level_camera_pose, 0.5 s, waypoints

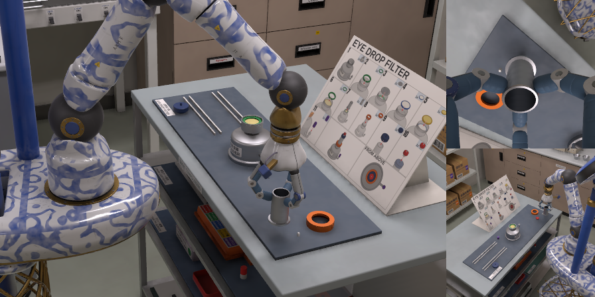R 140 850 1298, 0 100 0, -53 0 85, 32, tips 0 -24 132, 21 11 132, -22 11 132. Base. Camera 949, 1 49 87, 100 -2 0
R535713575500600500447500585032t500500500i500500500m500500500 B500500500

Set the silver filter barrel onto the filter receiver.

R531704604501600500438501578017t500508495i487493492m514494492
